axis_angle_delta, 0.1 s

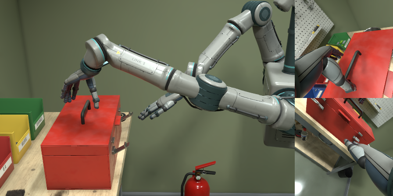R 486 76 78, -1 0 -100, 97 23 -1, 26, tips 55 104 74, 27 140 92, 5 150 97, -18 141 93, -40 120 81. L 733 269 224, 0 0 -100, -93 36 1, 93, tips 15 10 122, 21 -103 119, 4 -105 123, -13 -106 119, -28 -102 98. Camera 266 1242 655, 23 -90 -37, -97 -24 -1

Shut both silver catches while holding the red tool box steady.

right position: 0.0 0.0 0.0; gripper: 2.5; thumb: 0.0 0.0 0.0; index: 0.0 0.0 0.1; ring: 0.0 0.0 0.0; little: 0.0 0.0 0.0
left position: 0.0 0.0 -0.2
